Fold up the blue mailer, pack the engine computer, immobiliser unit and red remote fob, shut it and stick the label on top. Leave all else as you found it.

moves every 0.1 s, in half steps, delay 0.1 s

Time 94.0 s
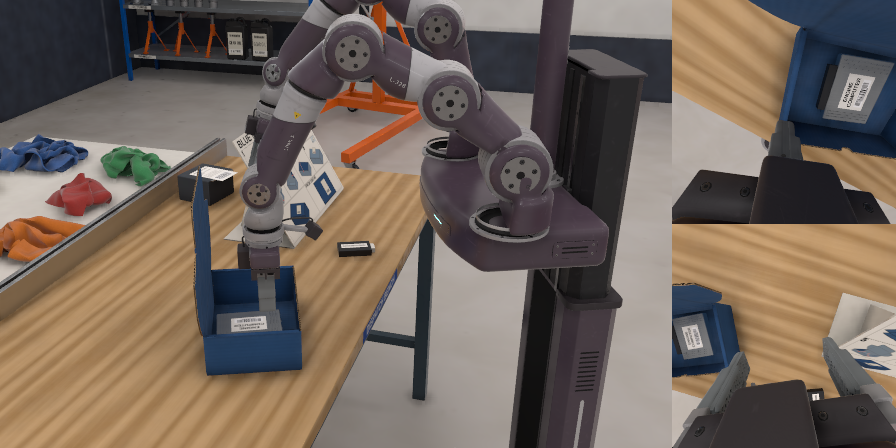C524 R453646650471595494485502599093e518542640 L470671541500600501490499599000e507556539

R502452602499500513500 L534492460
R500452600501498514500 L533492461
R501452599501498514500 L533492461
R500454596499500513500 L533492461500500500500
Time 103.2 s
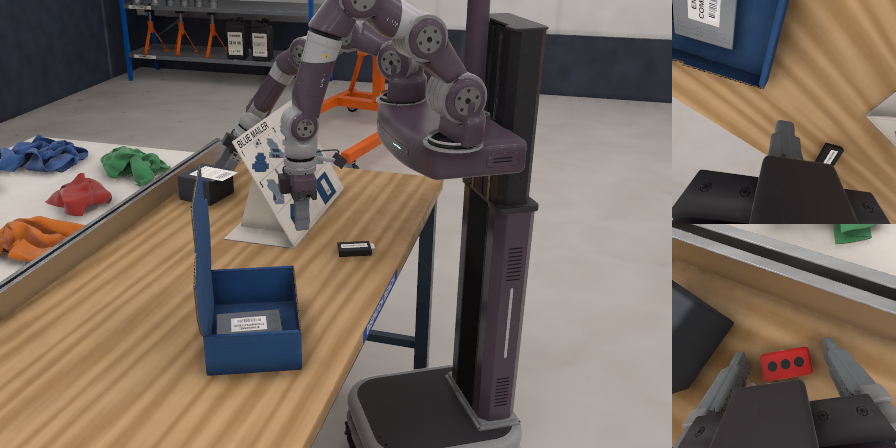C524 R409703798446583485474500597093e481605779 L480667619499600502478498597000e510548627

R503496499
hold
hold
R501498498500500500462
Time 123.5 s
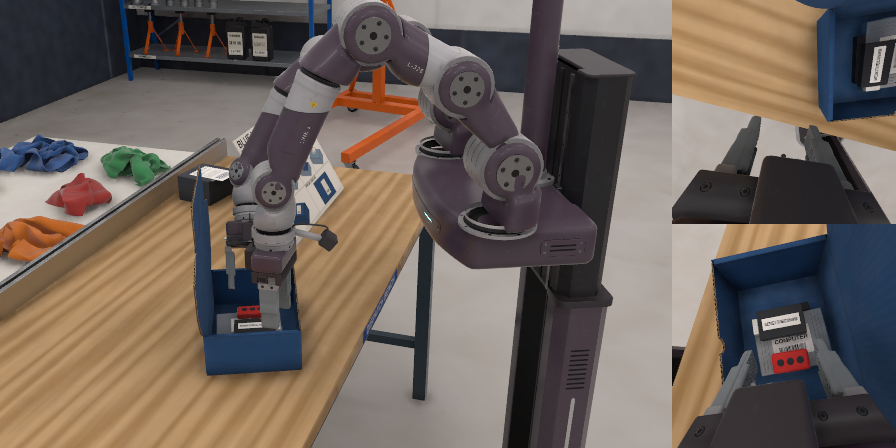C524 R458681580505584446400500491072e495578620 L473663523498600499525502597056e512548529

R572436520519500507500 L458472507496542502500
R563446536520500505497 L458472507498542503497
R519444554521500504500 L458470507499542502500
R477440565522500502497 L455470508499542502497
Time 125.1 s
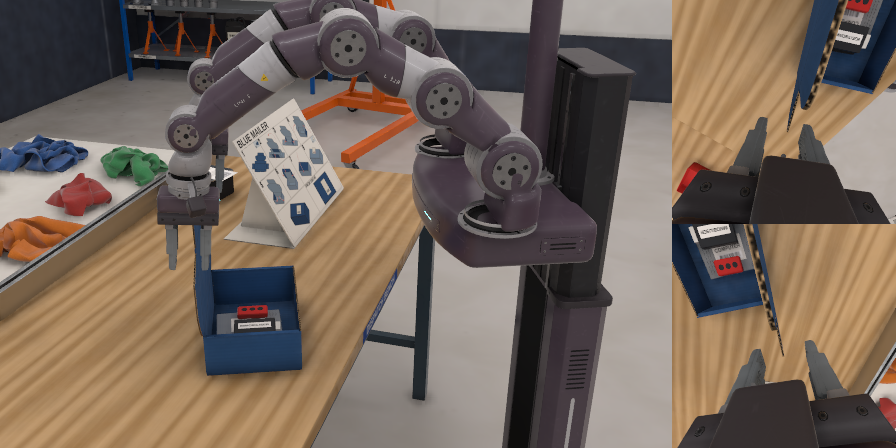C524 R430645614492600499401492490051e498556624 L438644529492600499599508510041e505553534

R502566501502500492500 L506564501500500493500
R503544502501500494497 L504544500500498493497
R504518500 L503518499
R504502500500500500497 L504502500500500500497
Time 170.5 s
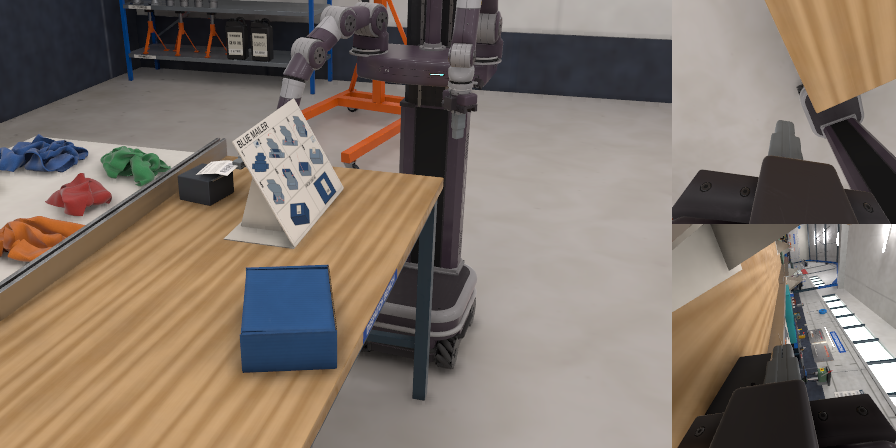C524 R429678752453506412497400495000e478614830 L585666772500600500444500583000e597548805

R504400516505498499500
R497392524507498497500
R499390525505500496500
R503390525504500498500
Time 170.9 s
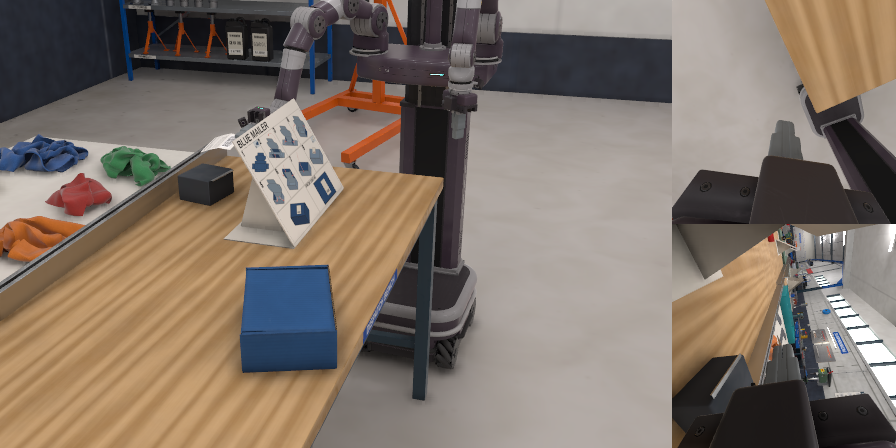C524 R431658755454511412495401491000e478590831 L585666772500600500444500583000e597548805

R508392526505500499500
R509392527507500497500
R512392526505500496500
R512394526505500496500
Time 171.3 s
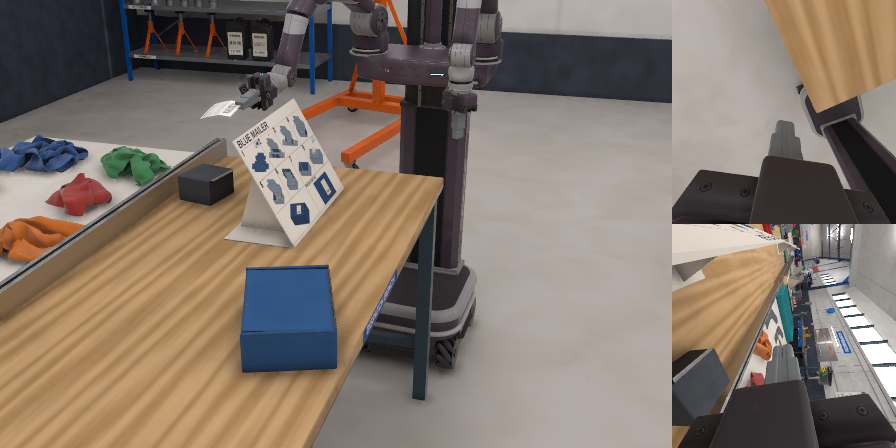C524 R432636760454515413493401487000e482567838 L585666772500600500444500583000e597548805

R511400525507498497500
R508414521507498497500
R506436518
R504464509503500499500
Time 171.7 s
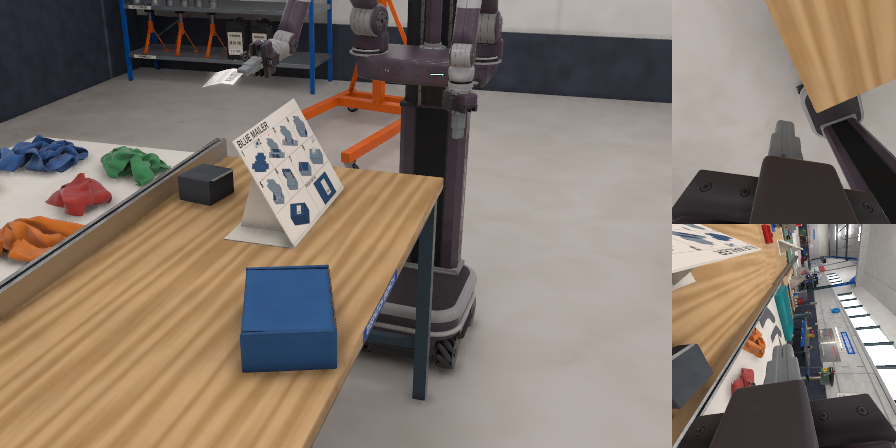C524 R434616765455520413491402483000e489549847 L585665772500600500444500583000e597548805

R502486504
hold
hold
R501498503
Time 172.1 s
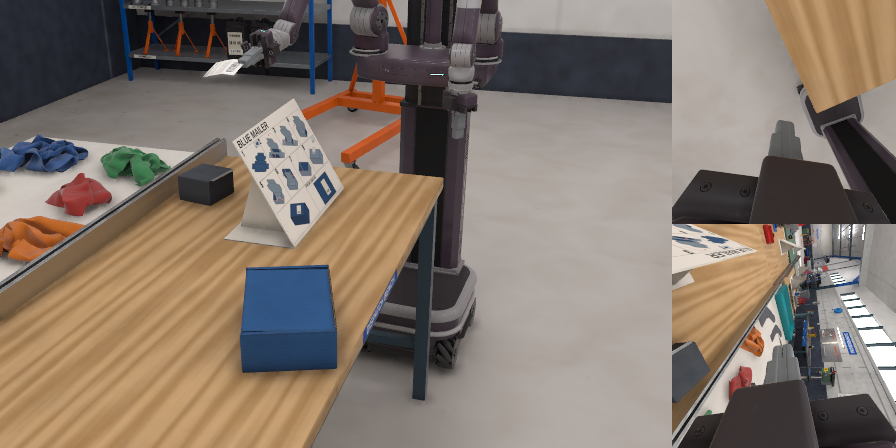C524 R434611766455521413491402481000e491546850 L585666772500600500444500583000e597548805

B500503498
B500509493
B500517488
B499524483
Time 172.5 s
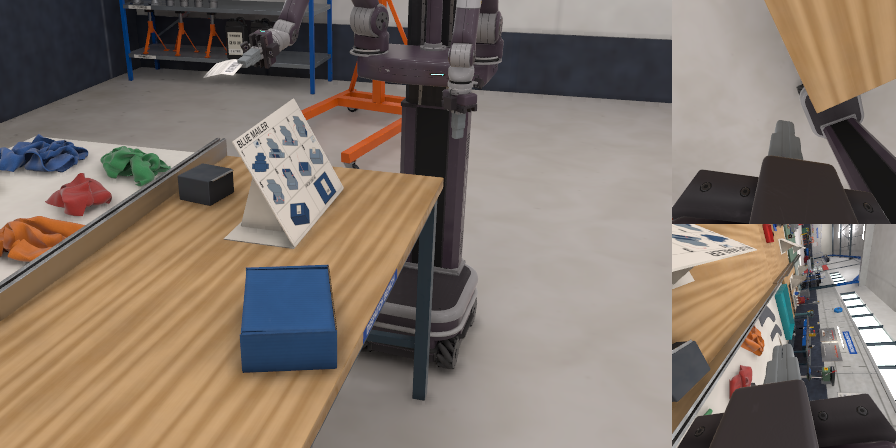C524 R434612767454521414490402481000e492546850 L585665771501600499444501583000e598548804

R510496499500500500500 B499531478
B500538473
R503496502 B500544469
B500549465
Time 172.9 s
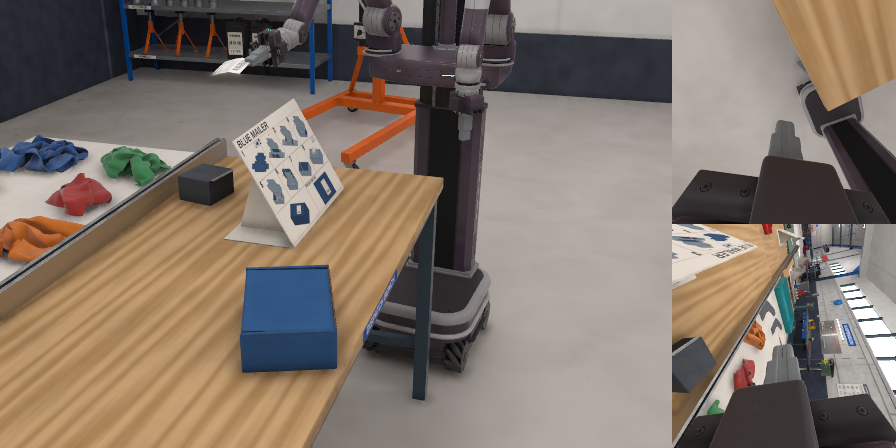C524 R439611771449521417489402482000e502546851 L590665767500600499450501586000e605548799

B500554462
B500559458
B500562455
B500566452
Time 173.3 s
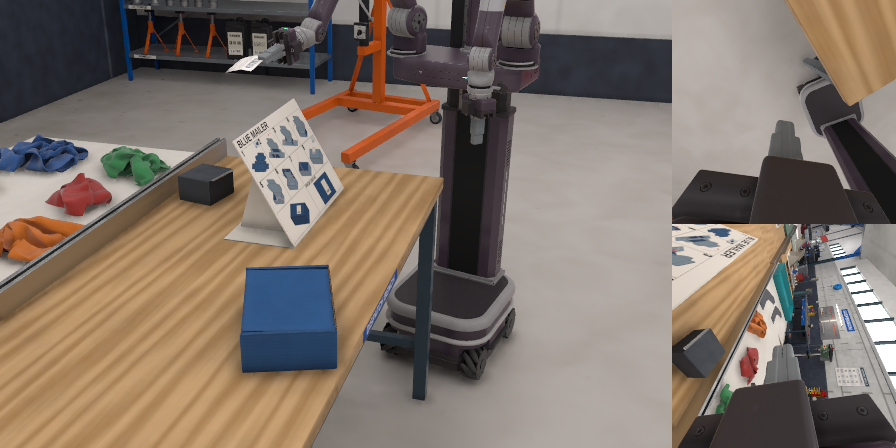C524 R448611778440521423487402483000e519546851 L597665757500600499460501591000e615548787

R503498499 B501570450
B501572449
B501574447
B501575447
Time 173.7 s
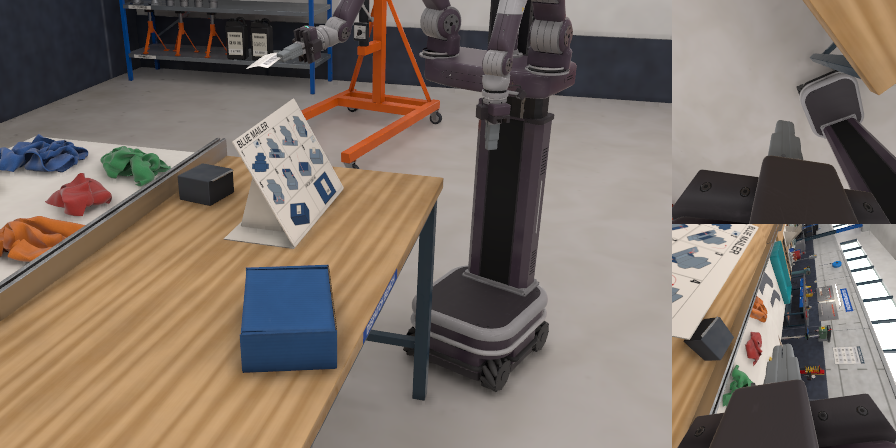C524 R460611787429521433485402485000e541546848 L605665744500600499473501596000e627548771

B501574447
B501574447
B501573447
B501572449
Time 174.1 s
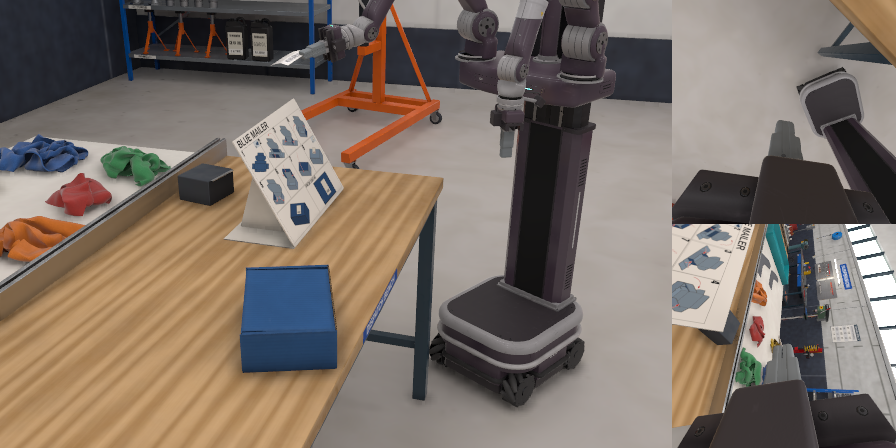C524 R475611794420521444483402488000e565546841 L612665728500600499489501599000e638548752

B501569451
B500566453
B500562456
B500557459
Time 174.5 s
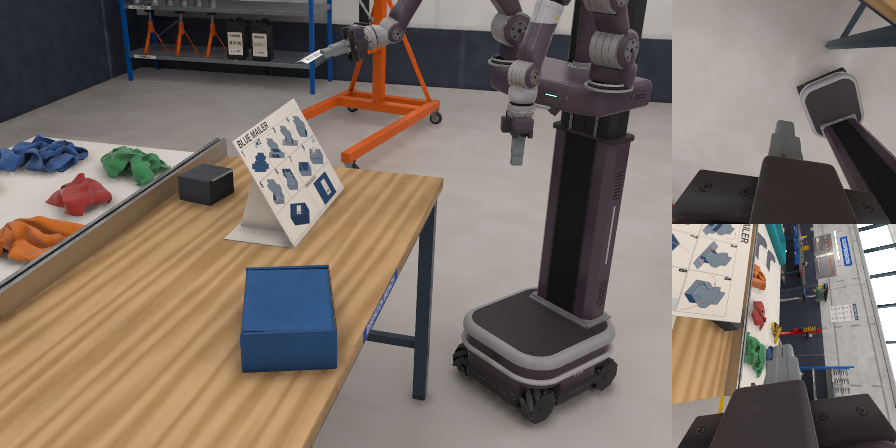C524 R490611797412521457481402490000e585546832 L615666713500600500503500600000e644548733

B500552462
B500547466
B500542471
B500535475
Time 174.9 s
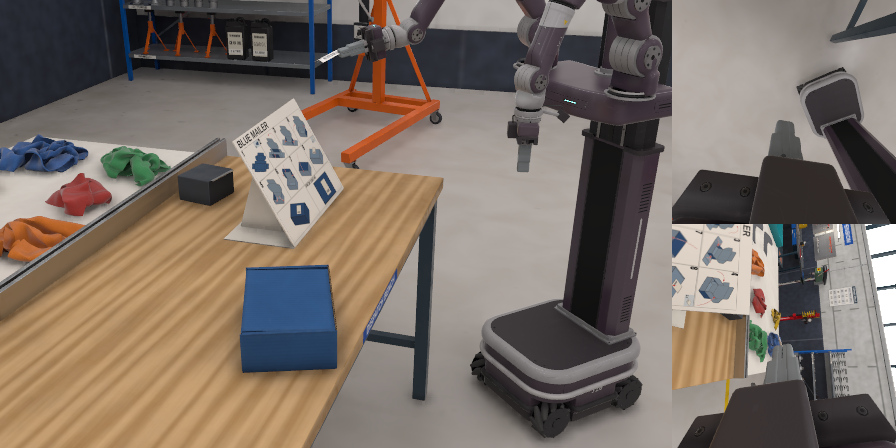C524 R502611799408521467480402493000e600546823 L617666701500600500515500599000e648548718

B500528479
B500521484
B499515490
B499508495
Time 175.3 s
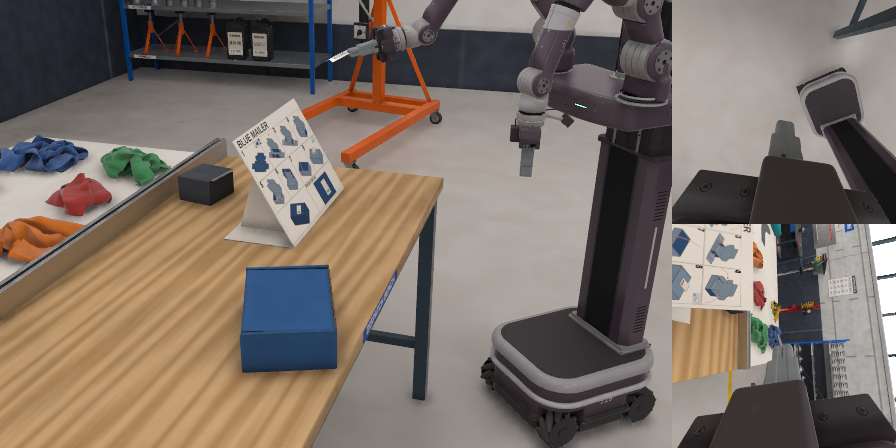C524 R508611799406521473480402494000e608546817 L617666694500600500521500598000e649548709

B501503498
B504504499
B507508498
B511513497
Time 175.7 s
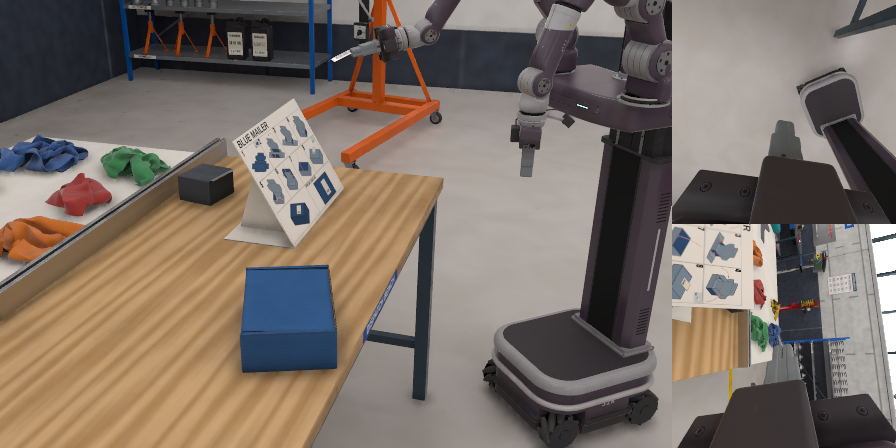C524 R509611800406521474480402494000e609546815 L616665693500600499522501598000e649548707

B515517496
B519522495
B522526494
B525529493
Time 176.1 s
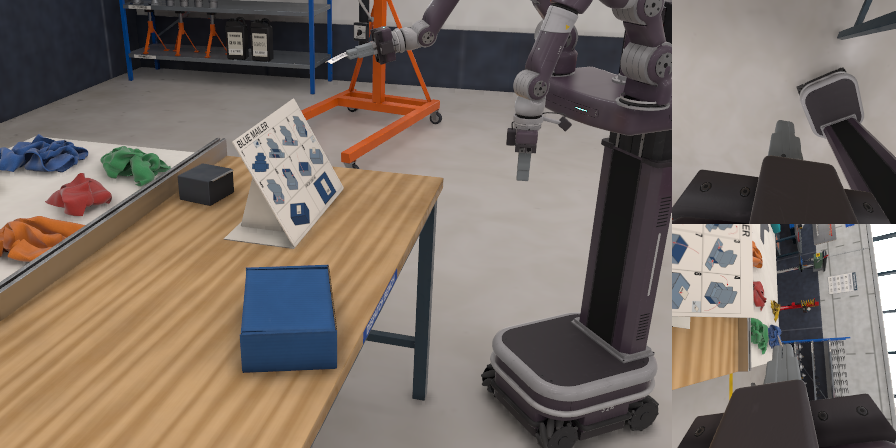C524 R506611793405521475480402495000e606546807 L612665685500600499523501597000e645548699

B529533491
B532536491
B534539490
B537543489
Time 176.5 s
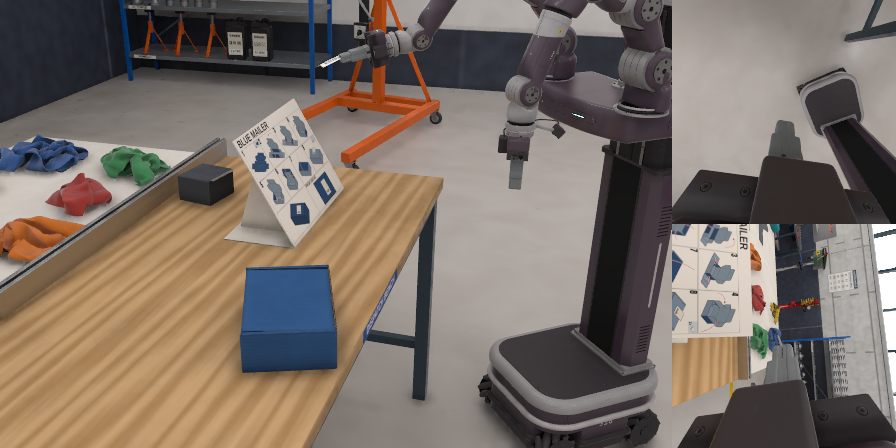C524 R500611780405521477480402495000e601546792 L604665670500600499526501597000e637548683

B540546488
B542548488
B544550488
B546552487
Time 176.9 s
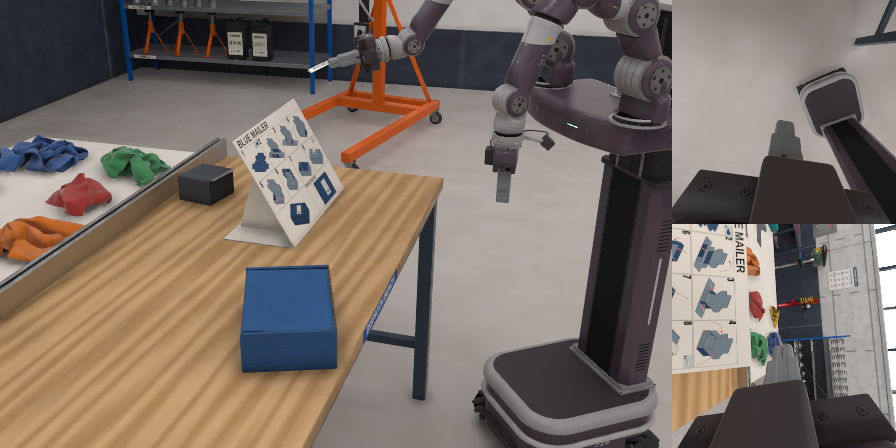C524 R492611763404521481479402496000e593546772 L592665649500600499529501596000e625548661

B547554486
B548556486
B550557486
B550557486
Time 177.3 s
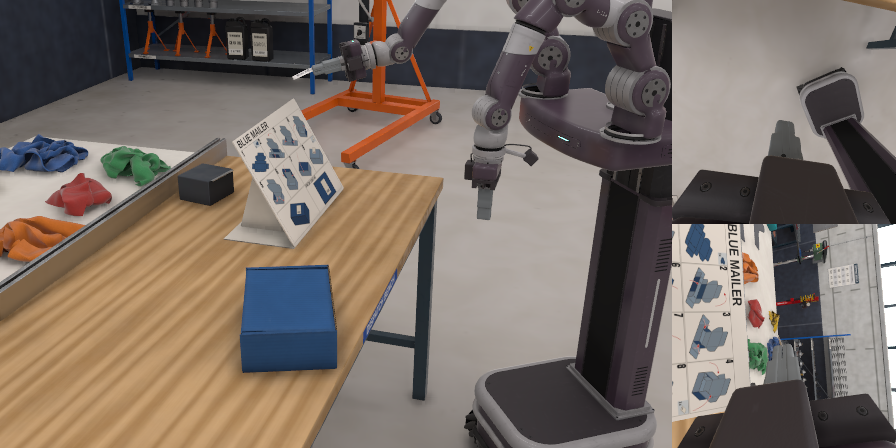C524 R482611742403521484479402497000e583546747 L577665625500600499533501595000e611548635

B550557486
B550557486
B550557486
B550557485
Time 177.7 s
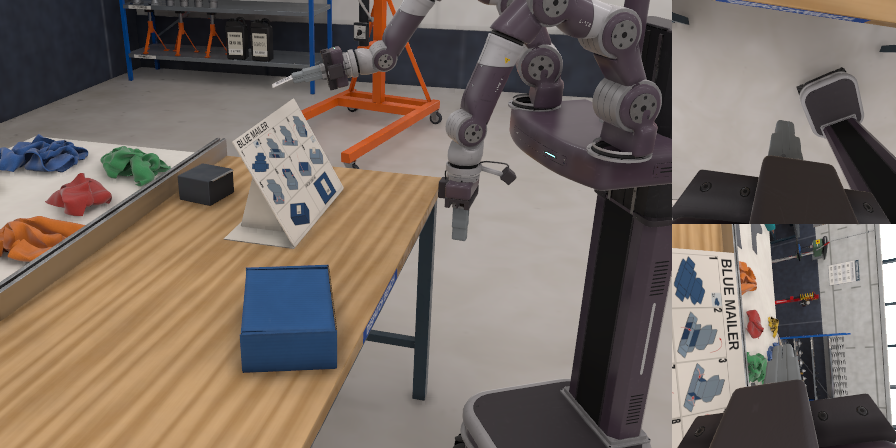C524 R469611720403521489479402497000e571546721 L560666599500600500536500593000e594548608

B548555486
B547554486
B546553487
B545551487
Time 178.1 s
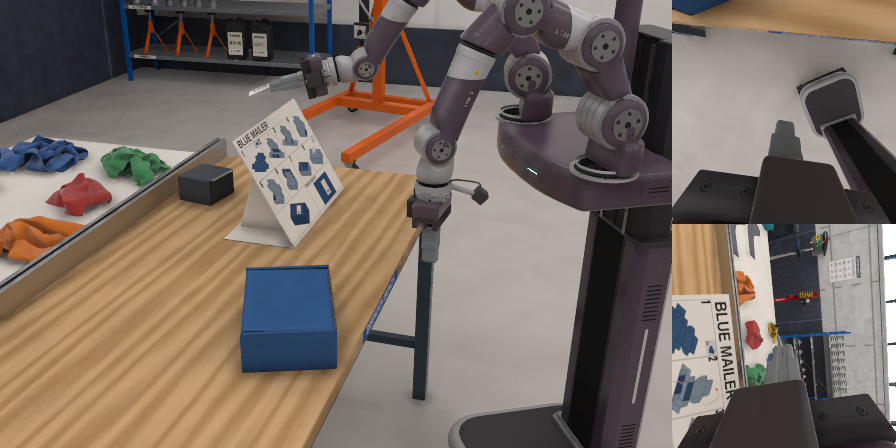C524 R457611700403521493479402498000e559546697 L542666575500600500540500591000e577548583

B542548488
B540546488
B538543489
B536540490
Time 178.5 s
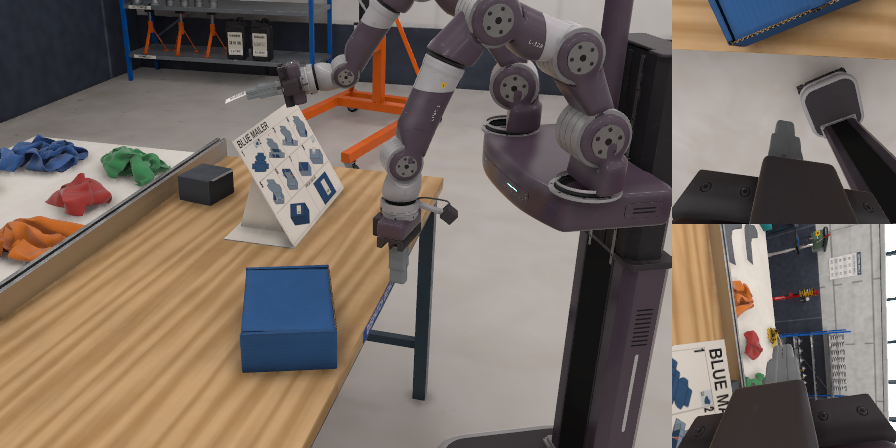C524 R445611683402521496479402499000e547546676 L526666555500600500544500590000e561548561

B532537491
B529534492
B526530493
B523526494
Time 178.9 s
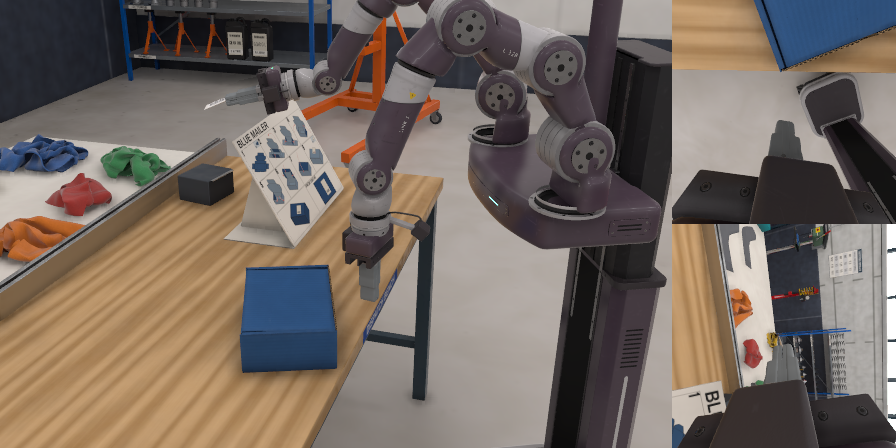C524 R435611670402521499479402500000e537546660 L512666539500600500546500589000e548548545

B519522494
B515518495
B512514497
B508510498
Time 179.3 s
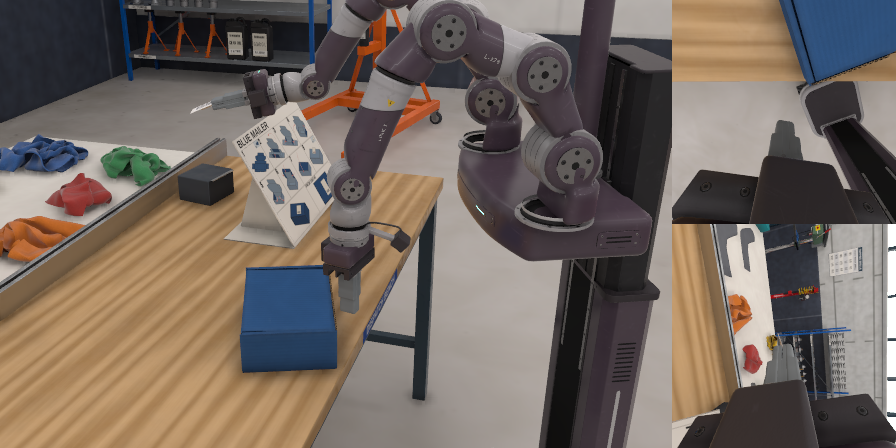C524 R429611662402521501479402500000e531546650 L504666530500600500548500588000e540548535

B504505498
hold
hold
hold
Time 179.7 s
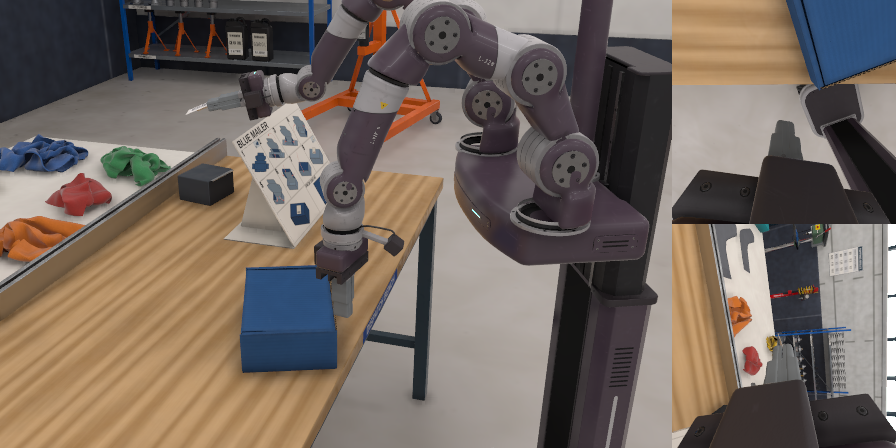C524 R428611660402521501479402500000e529546648 L502666528500600500548500588000e537548533

hold
hold
hold
hold
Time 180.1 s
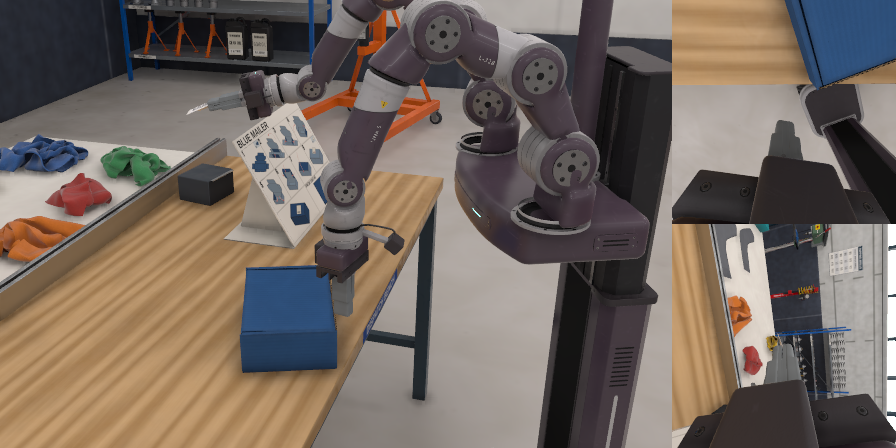C524 R428611660402521501479402500000e529546648 L502665528500600500548500588000e537548533

hold
R511508481503484499500 L498500508500510500500
R524522461505466499500 L492502516500518500500
R534534444505458499500 L490502520498522499500
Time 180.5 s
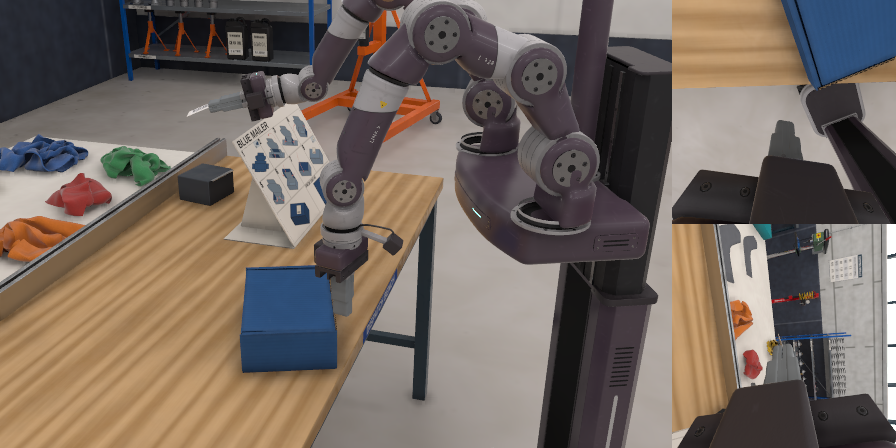C524 R429613658403521494479402497000e529546648 L502666529500600500552500585000e537548533

R542540434505458499500 L492502521498522499500
R549548422505456499500 L492502521500524500500
R556554415505456499500 L492502521500522500500
R558556411505456499500 L489504522500522500500
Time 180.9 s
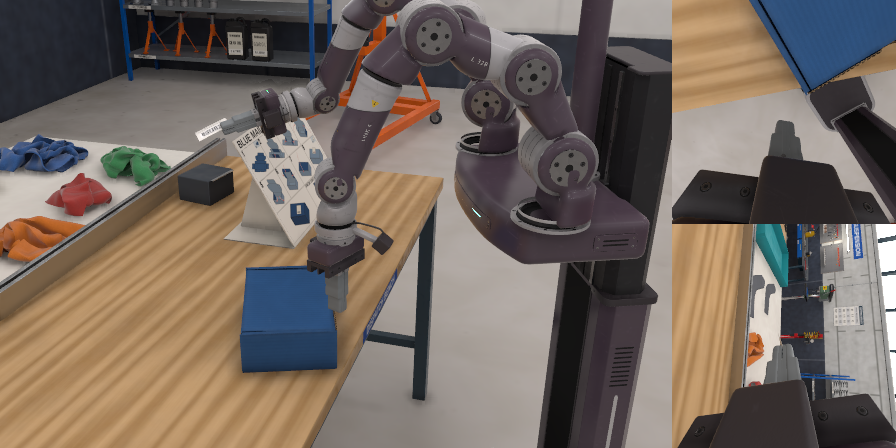C524 R438622643409524466480403487000e528549651 L499666534500600499566501575000e535550536

R560556412505456499500 L487504525500522500500
R561558411505456499500 L488504528498522499500
R563558412504456498500 L488504528498522499500
R562556414504456498500 L488504528500522500500
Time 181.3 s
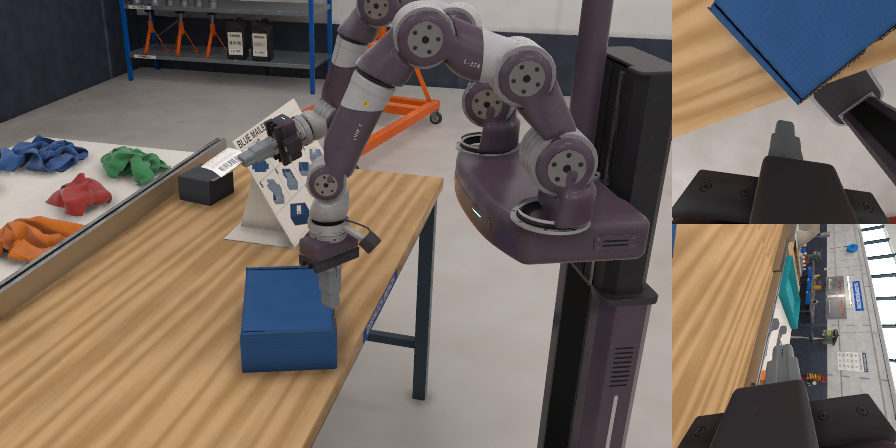C524 R450635625423527442484404477000e524555651 L496668540501600497577501564000e533551540

R562558414505456499500 L486502527500522500500
R565558413505456499500 L486502527500522500500
R565556416505456499500 L489504526500522500500
R565558416505456499500 L488504528500524500500
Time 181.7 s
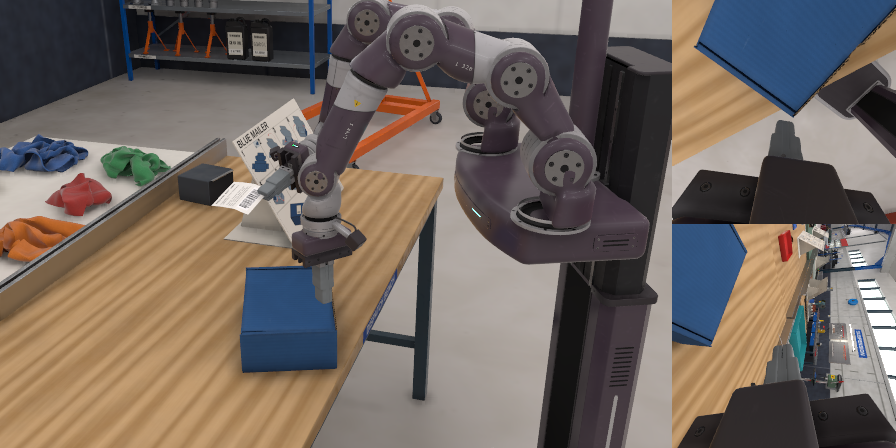C524 R463647608444530423491405470000e518563649 L493669546501600497586501550000e531553544

R565558416505456499500 L488504528500524500500
R562556421505458499500 L488504523500522500500
R562554425505458499500 L490502520500522500500
R557548434505458499500 L491502518500522500500
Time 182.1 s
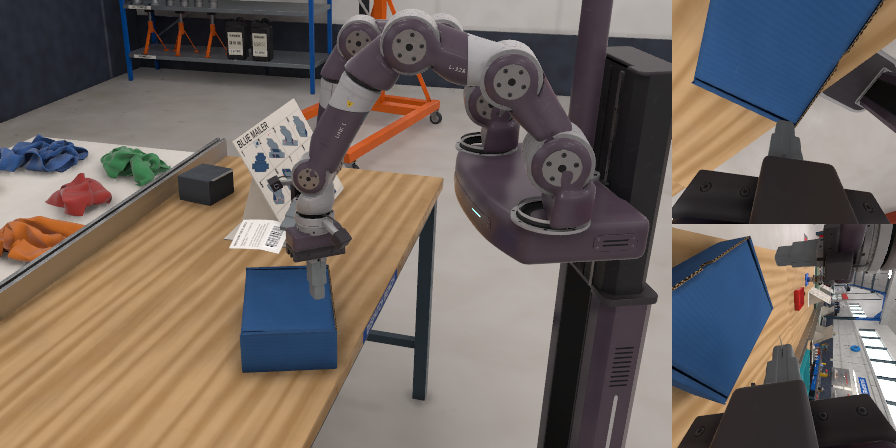C524 R476659591470534411500406465000e513572642 L490670551501600496594501535000e530555548

R551540442505458499500 L491502518500522500500
R544532454507458500500 L493502519500522500500
R538526465505460499500 L494502517498520499500
R521514480504474498500 L497500510500512500500
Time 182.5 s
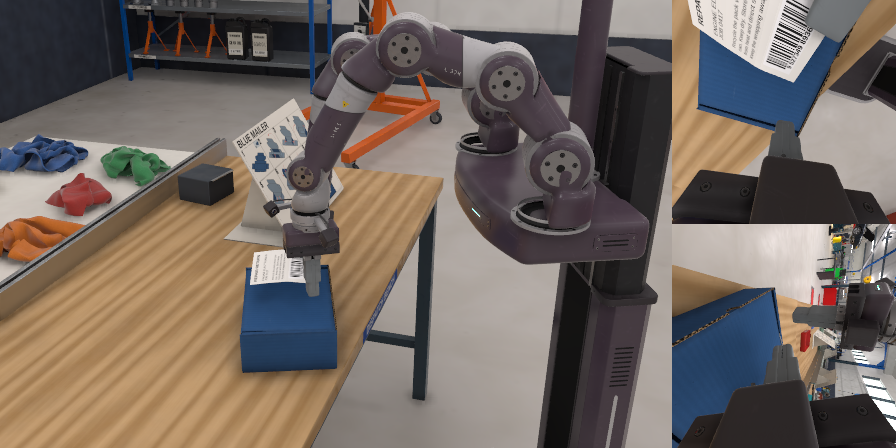C524 R486668579499538407511408462000e509579635 L488670555501600495598500519000e529557550

R509504494503490499500 L501498503
hold
hold
R503518502499498506500 L504510516
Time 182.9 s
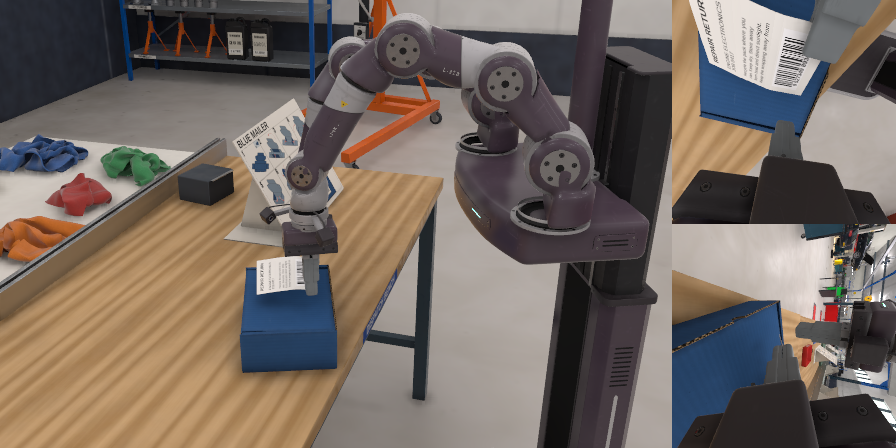C524 R487669578506539408513408462000e508581632 L488670556500600495599500516000e528557551

R505538503499494513500 L505522531
R504542505 L502530536
R502532504500500504500 L500530535
R503522499 L501530529
